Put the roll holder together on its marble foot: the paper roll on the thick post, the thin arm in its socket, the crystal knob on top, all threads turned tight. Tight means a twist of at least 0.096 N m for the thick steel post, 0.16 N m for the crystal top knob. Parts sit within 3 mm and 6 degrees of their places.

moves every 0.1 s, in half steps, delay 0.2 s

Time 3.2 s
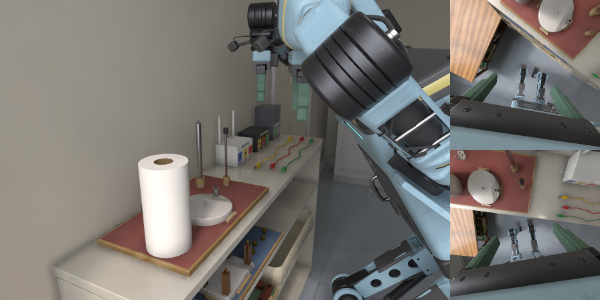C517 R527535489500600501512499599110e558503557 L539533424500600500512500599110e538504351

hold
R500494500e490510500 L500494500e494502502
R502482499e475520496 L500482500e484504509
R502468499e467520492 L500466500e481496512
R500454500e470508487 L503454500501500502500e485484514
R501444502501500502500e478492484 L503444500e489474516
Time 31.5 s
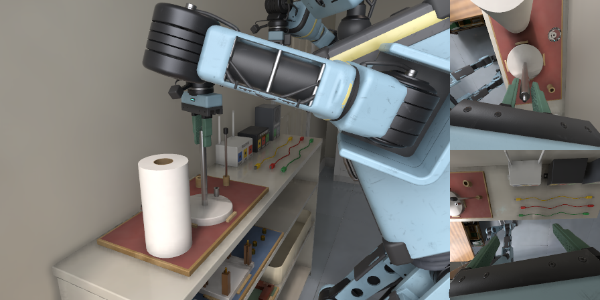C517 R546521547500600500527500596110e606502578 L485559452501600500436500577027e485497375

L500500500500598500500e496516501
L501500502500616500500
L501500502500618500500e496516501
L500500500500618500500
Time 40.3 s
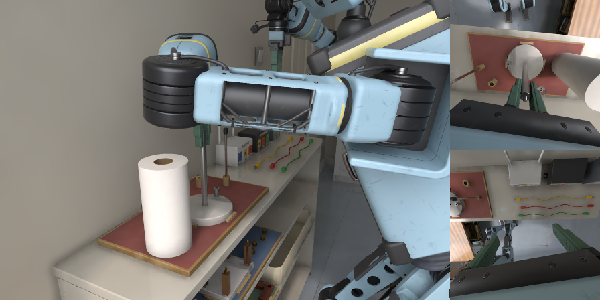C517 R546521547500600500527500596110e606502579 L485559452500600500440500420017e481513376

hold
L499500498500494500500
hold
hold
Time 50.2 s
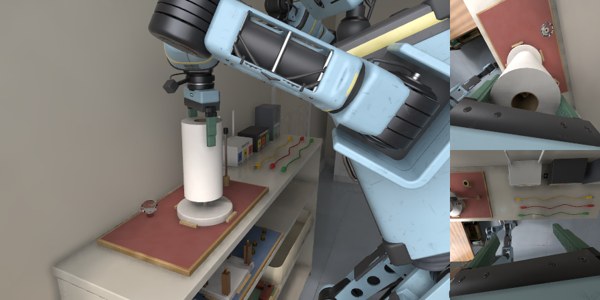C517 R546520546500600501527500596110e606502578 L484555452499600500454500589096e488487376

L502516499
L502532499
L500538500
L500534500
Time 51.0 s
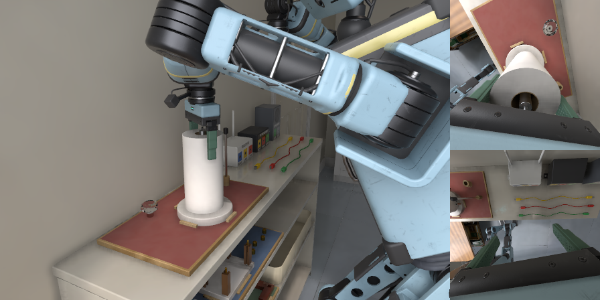C517 R546521546500600501527500596110e606502578 L485564452499600500454500589096e487491377

hold
hold
hold
hold
hold
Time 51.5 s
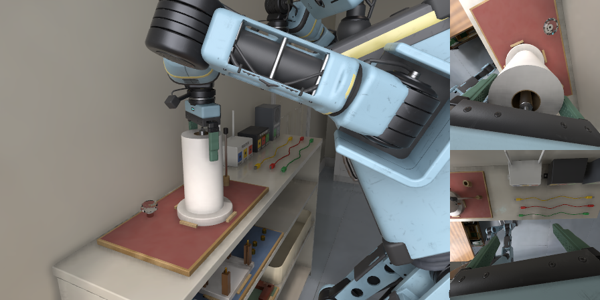C517 R546521547500600501527500596110e606502579 L485564452500600501454500589110e487492376

hold
hold
Le496512501
Le488534494
L498500501e485544494
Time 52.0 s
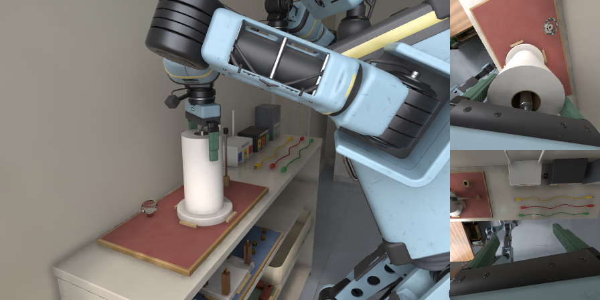C517 R546521547500600501527500596110e606502579 L485564452500600500454500589110e486493376

Le486546498
L500492500e488542494
L500470500
L500446500
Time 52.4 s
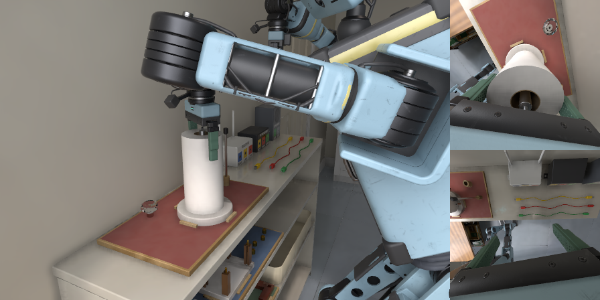C517 R546521546500600501527500596110e606502578 L485563452500600501454500589110e483502375

L500430500
L502434503498496501500
L507446520498490501500
L514464542500482500500
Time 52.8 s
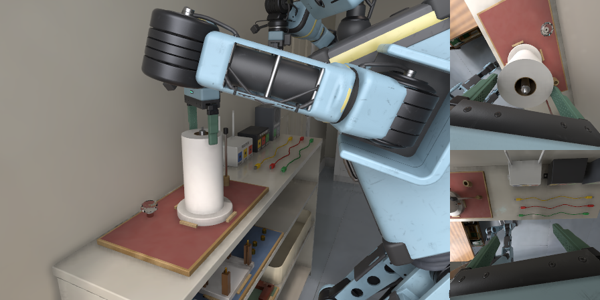C517 R546521546500600501527500596110e606502579 L485550452500600500453500588110e485497375

L523480568500474500500
L529492586500468500500e518478587
L534500595500466500500
L532504596502466499500
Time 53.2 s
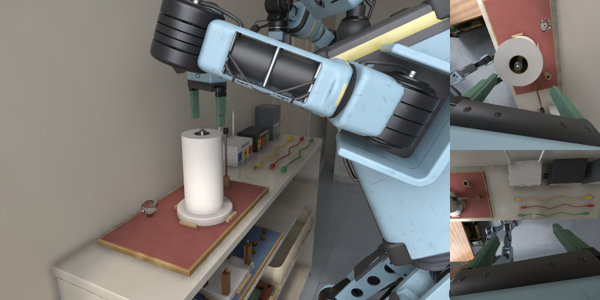C517 R546521546500600501527499596110e606502578 L489545465500600500437500578110e487492389

L531508594502466499500
L531512592500466500500
L531516584500468500500
L527520572501474502500
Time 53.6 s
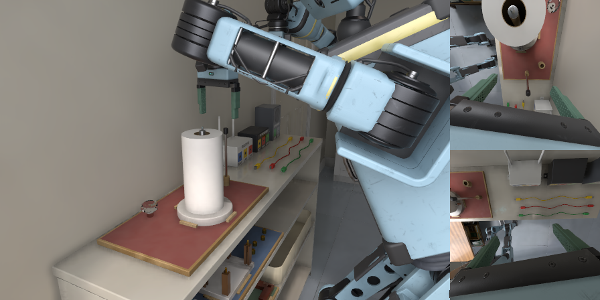C517 R546521546500600501527499596110e606502578 L496546486500600500419500559110e493493409

L515524546501484502500e522510543
L506526521503492500500e508506517
L499516506502496499500
hold
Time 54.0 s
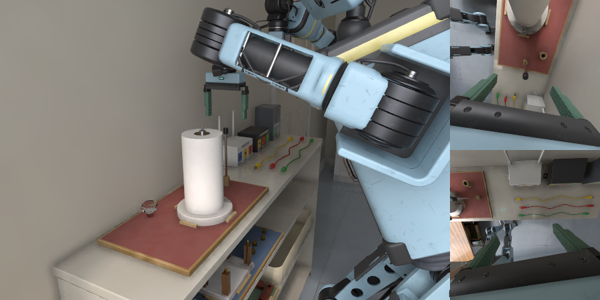C517 R546521547500600501527500596110e606502579 L500551497500600500412500547110e498495420

hold
hold
L502516499500500500460
L502536499500500500460
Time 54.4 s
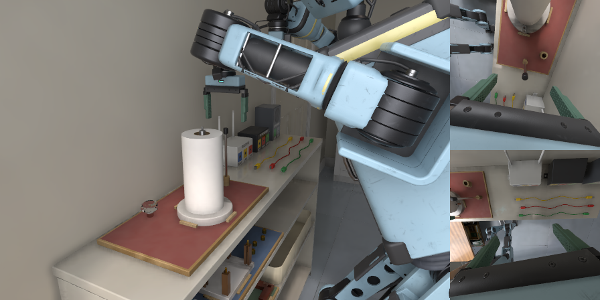C517 R546521547500600501527500596110e606502579 L500552497500600500412500547110e498495420

L500548500500500500460
L500550500500500500460
L501546502500500500463
L500538500
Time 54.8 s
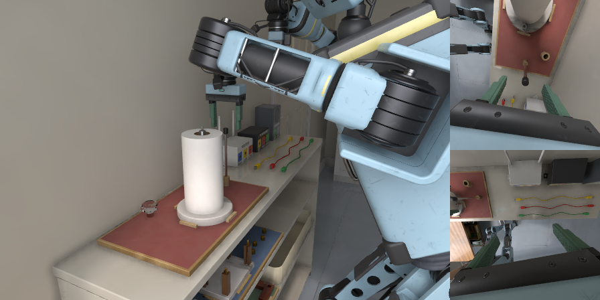C517 R546521547500600501527500596110e606502579 L500561497500600500412500547059e497500420

L500522500
hold
L500500500
hold
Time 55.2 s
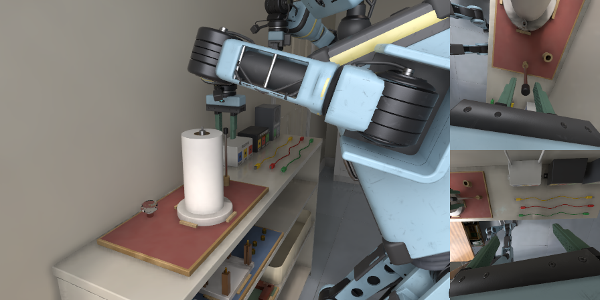C517 R546521547500600501527500596110e606502578 L500566497500600500412500547036e496503421

L500500500500500500464
hold
hold
hold
hold
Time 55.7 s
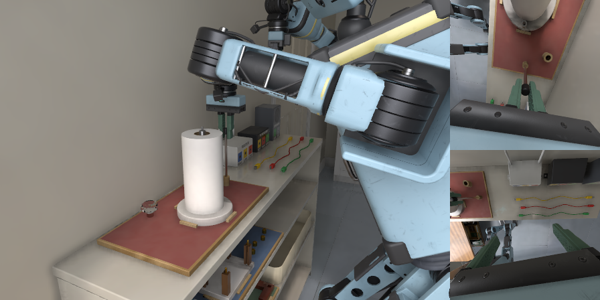C517 R546521547500600501527500596110e606502578 L500566497500600500412500547014e496503421

hold
L500474500
L499450498e508466494
L498442491e506460488
L497446480e496474478
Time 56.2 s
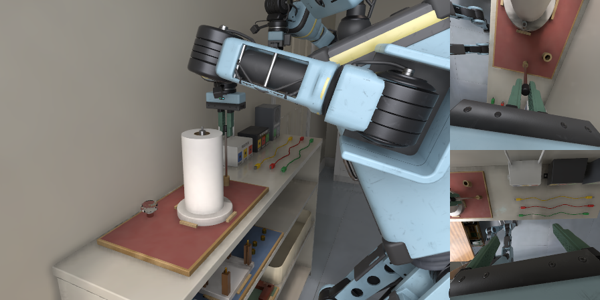C517 R546521547500600501527500596110e606502579 L500561497500600500412500547014e497499420

L490458453e482474453
L481476424
L476490405
L477500400
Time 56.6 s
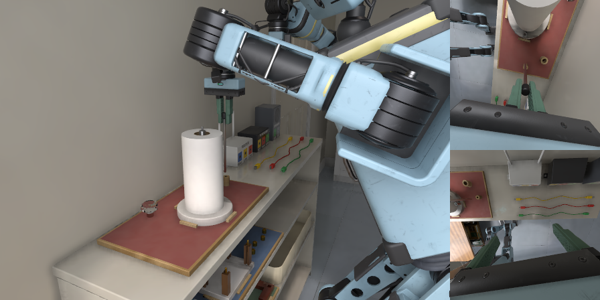C517 R546521547500600500527500596110e606502579 L498552487500600500412500547014e493494410

L480502413
L484502435
L492502466e495494466
L499502488
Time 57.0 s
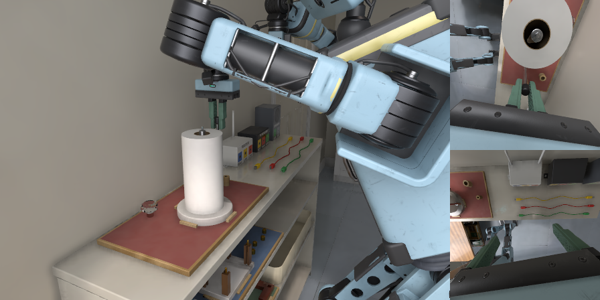C517 R546521546500600500527500596110e606502579 L494553469500600501412500547014e487493392

L500500500
hold
hold
L499502498
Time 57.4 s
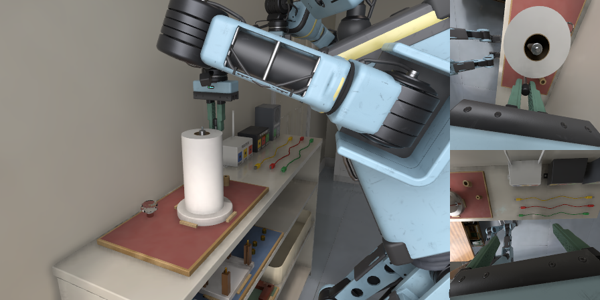C517 R546521547500600500527500596110e606502579 L493553467500600500412500547014e488492391

L497506500
L496510498
L496510498
L499508498
L500508500
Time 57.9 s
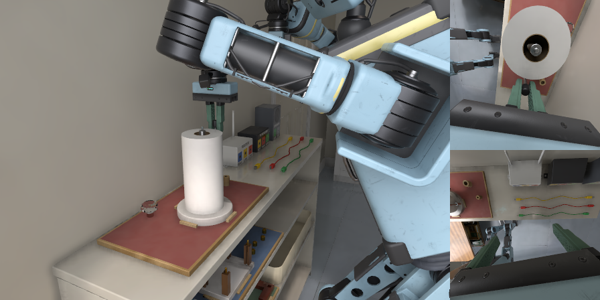C517 R546521547500600501527500596110e606502579 L493554467500600500412500547014e487493390

L500508500
L500508500
L498510501
L498510501
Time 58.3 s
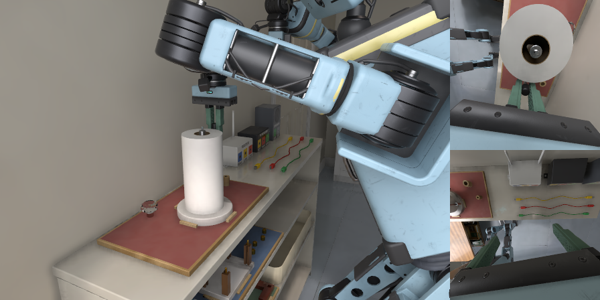C517 R546521547500600501527500596110e606502579 L493556467500600500412500547014e487494390

L498508501501502502500
L498508501
L498510501
L498510501
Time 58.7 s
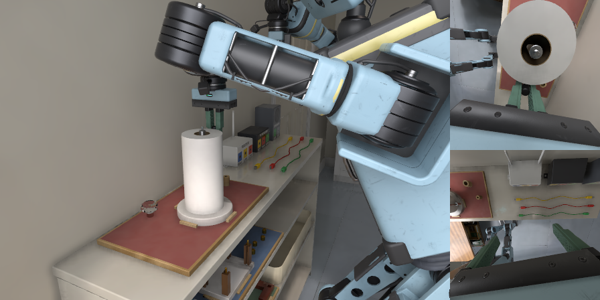C517 R546521547500600501527500596110e606502579 L492558467500600500412500548014e486496390

L498508501
L498508501
L498510501
L498508501
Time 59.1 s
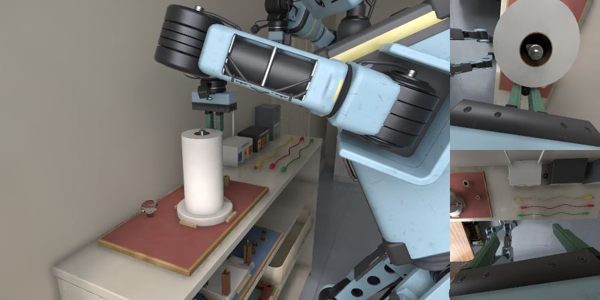C517 R546521547500600501527500596110e606502579 L492560467500600500412500548014e486497391

L498504501
L500502500
hold
L500500500
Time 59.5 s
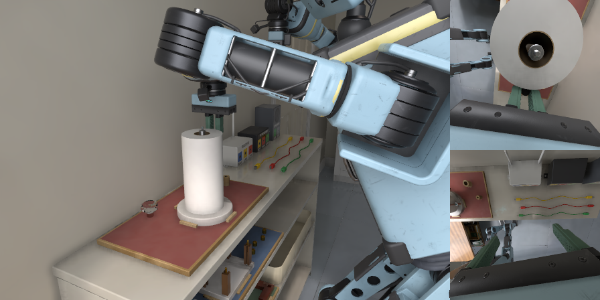C517 R546521546500600501527500596110e606502579 L492561467500600500412500548014e486497391

hold
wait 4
L498500501500500500516
hold
hold
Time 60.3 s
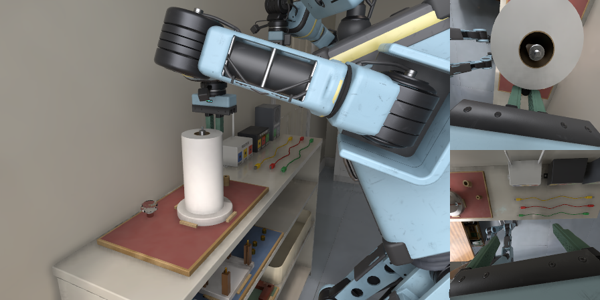C517 R546521547500600501527500596110e606502579 L492561467500600500412500548015e486497391

hold
hold
hold
L500470500500500500527
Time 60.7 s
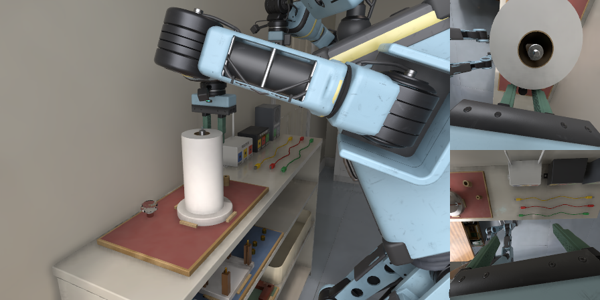C517 R546521547500600501527500596110e606502579 L492561467500600500412500548030e486497391

L500436500
L498414497
L494408495
L481414492
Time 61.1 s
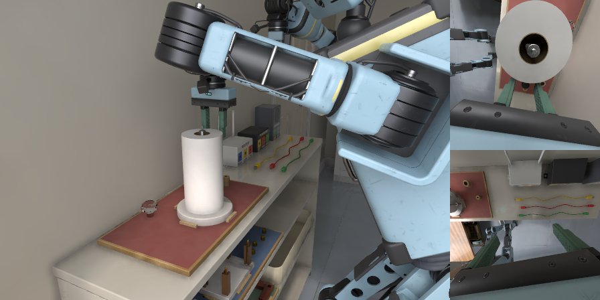C517 R546521547500600501527500596110e606502579 L492552467500600500412500548053e487492390

L470432487498500501500e513468490
L454462479498506501500
L444486475500520500500
L436514471500550500500
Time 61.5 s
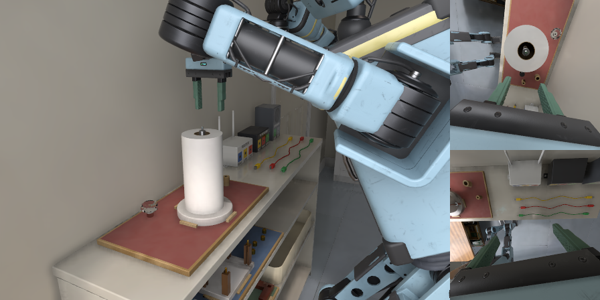C517 R546521547500600501527500596110e606502579 L487535465499600500412499548057e490486387

L433532470500580500500
L434546472498594501500
L437552472498598501500
L441556474500598500500
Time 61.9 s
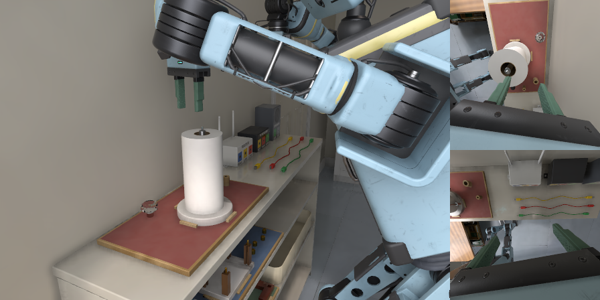C517 R546521546500600501527500596110e606502579 L473540458500600500441500581057e485495383

L444560475500600500500
L449564478500600500500e490542487
L453572480498602501500e493538488
L458578481500592503500e492552489
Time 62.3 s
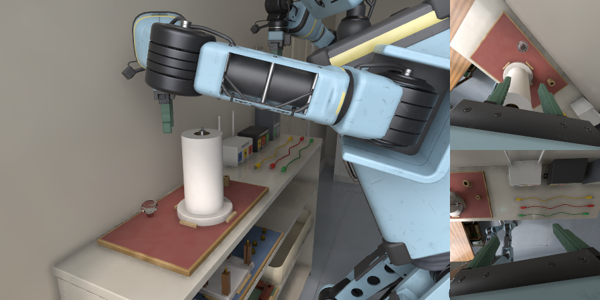C517 R546521546500600501527500596110e606502579 L461552452500600500511500599057e482506379

L462588483500572500500
L466592485500546500500
L474600489
L482598493
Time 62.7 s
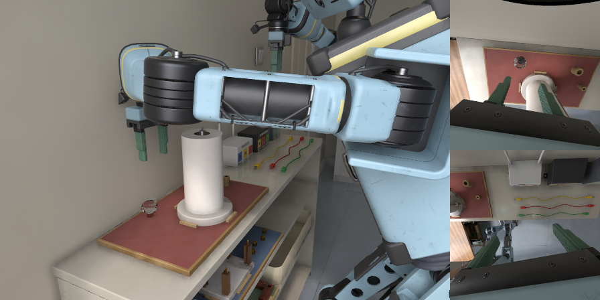C517 R546521546500600501527500596110e606502579 L452570448500600499566500575057e481518378

L492582499e501536504
L497556500
L500524500
hold
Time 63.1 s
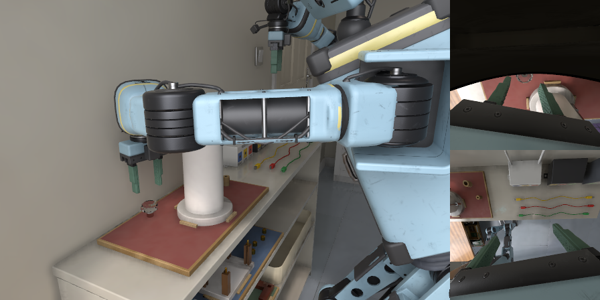C517 R546521546500600501527500596110e606502578 L449590447500600499569501572057e481526378

hold
L500500500
L500504500
L500524497
L500548497
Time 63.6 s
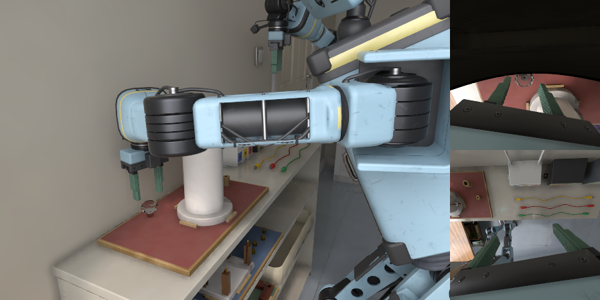C517 R546521547500600501527500596110e606502579 L449591447500600499569501572057e481527378

L500562497
L500560500
L501538502
L500514500
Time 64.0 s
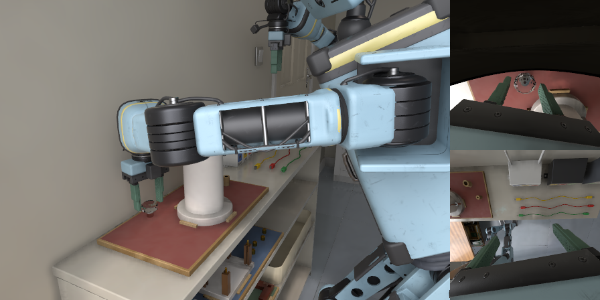C517 R546521546500600501527500596110e606502578 L449602446500600499569501572057e482533379

hold
hold
L500500500500500500460
L500500500500500500460
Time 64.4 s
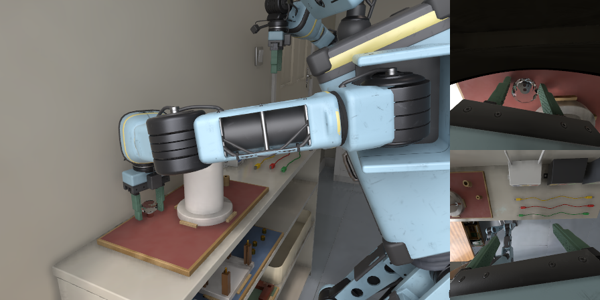C517 R546521546500600501527500596110e606502579 L449605446500600499569501572057e482534379

L500498500500500500460
L500498500500500500490
L498498501500500500490
L498500501500500500490
L501500502
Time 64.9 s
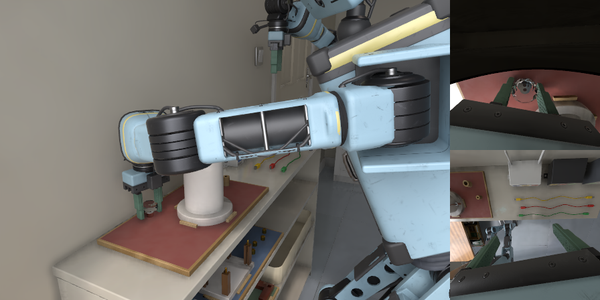C517 R546521547500600501527500596110e606502579 L449605446500600499569501572045e482534379

hold
hold
hold
hold
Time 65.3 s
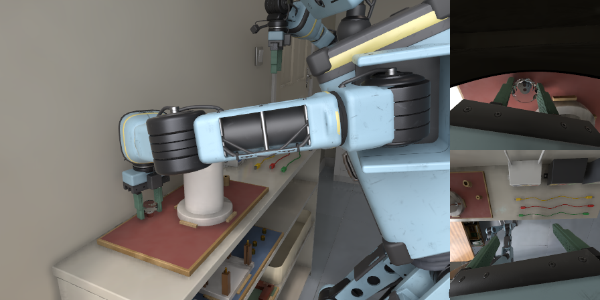C517 R546521547500600501527500596110e606502579 L449605446500600499569501572045e482534379

L500468500
L502436499e496462491
L502412499e496450491
L504404499e497448490
L507400500499490498500e498450494
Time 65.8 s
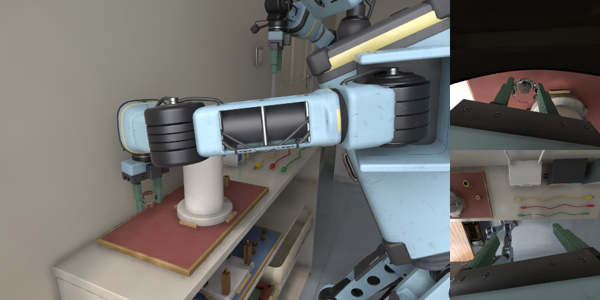C517 R546521546500600501527500596110e606502579 L449593446500600499569501572045e481528378

L510398500500476500500e500450493
L514398502500450500500e502446496
L520400503502426499500
L527404502502414499500
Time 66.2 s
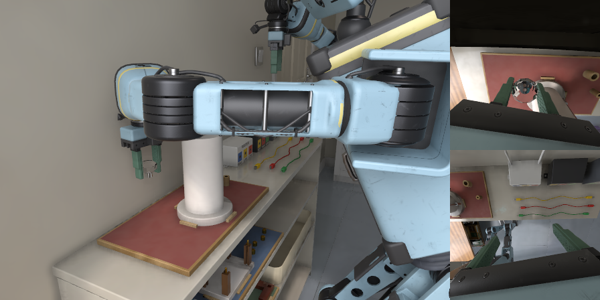C517 R546521546500600501527500596110e606502579 L451571447500600499553501585045e481516376

L532406503500414500500
L542418506499418498500e508450501
L553430508499422498500e509454498
L563450508500428500500e508466497
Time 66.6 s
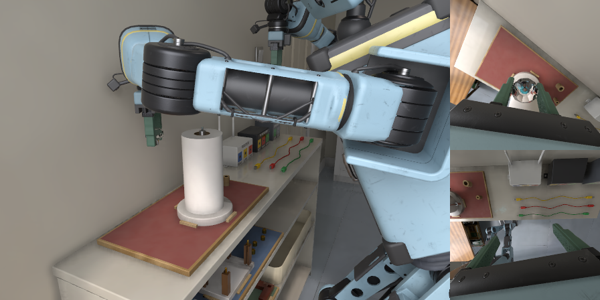C517 R546521546500600501527500596110e606502579 L458551448500600500493500600045e482506376

L569468508502430499500e506474495
L580478510502424499500e507472500
L586484511499422498500e508472501
L573494510499436498500e507478502
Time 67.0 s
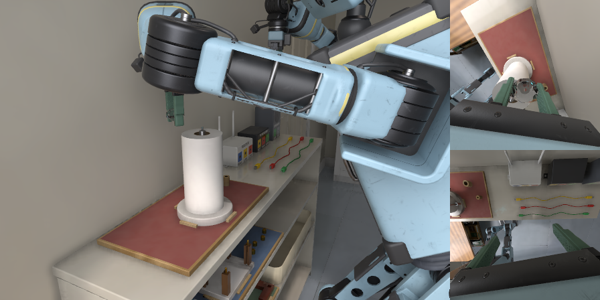C517 R546521546500600501527499596110e606502579 L473543450500600500442500581045e484499375

L549504506502454499500
L524506502502474499500
L506504501
hold
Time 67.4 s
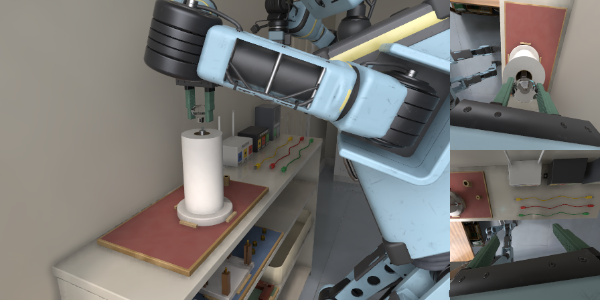C517 R546521547500600501527500596110e606502579 L485543452500600500417500556045e485496375

hold
hold
L500502500
L500506500
L500508500
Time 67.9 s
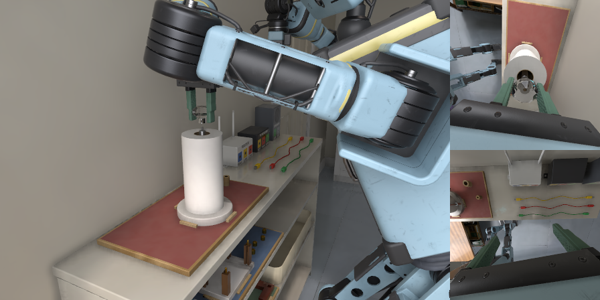C517 R546521547500600501527500596110e606502578 L485543452500600500417500555045e485496375

L500508500
L500508500
L500508500
L500508500
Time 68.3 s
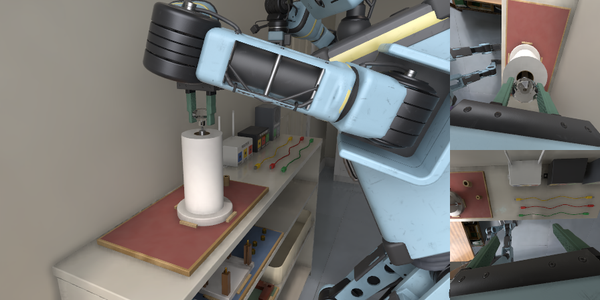C517 R546521547500600501527500596110e606502578 L485545452500600500417500555045e485497375

L500510500
L500510500
L500508500
hold
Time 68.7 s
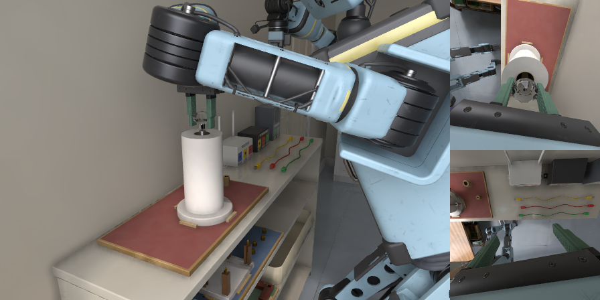C517 R546521547500600501527500596110e606502578 L485547452500600500417500555045e484498375

L500500500
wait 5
L500500500500548500500
L500500500500596500500
L500500500500612500500e496516501
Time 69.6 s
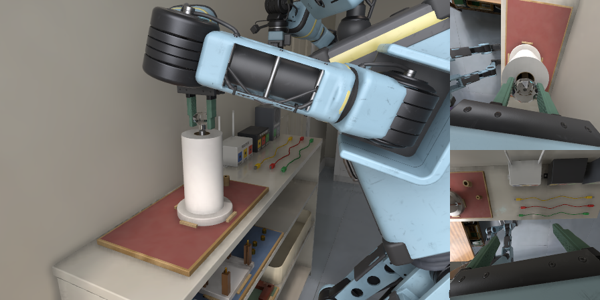C517 R546521547500600501527500596110e606502578 L485547452500600500419500559045e484499375

L500500500500612500500
L500500500500612500500
L500500500500614500500e496516505
L500500500500614500500
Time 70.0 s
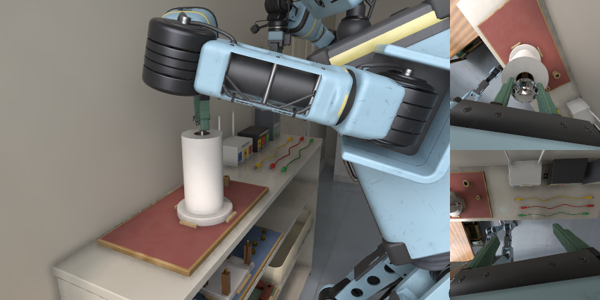C517 R546521547500600501527500596110e606502579 L485547452501600500489501599045e483503376

L500500500500614500500
L500500500500614500500e498512507
L500500500500614500500
L500500500500614500500
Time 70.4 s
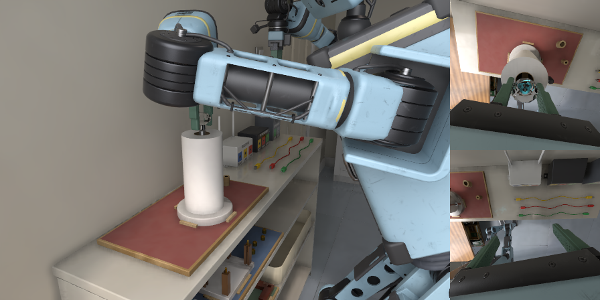C517 R546521547500600501527500596110e606502579 L485547452500600499568500573045e482506377

L500500500500614500500e498512504
L500500500500614500500
L502500499500616500500e498510501
L502500499500614500500
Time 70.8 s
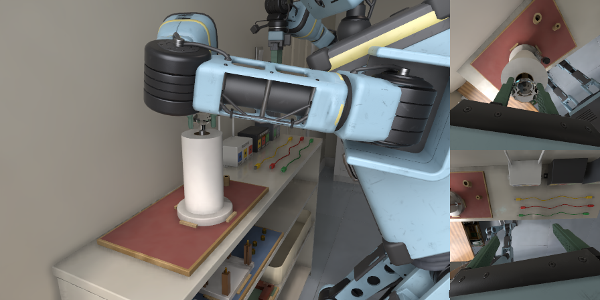C517 R546521547500600501527500596110e606502578 L485547452500600499600500497045e482509378

L500500500500612500500
L500500500498614501500e499508506
L500500500500614500500
L499500498500614500500e499506496
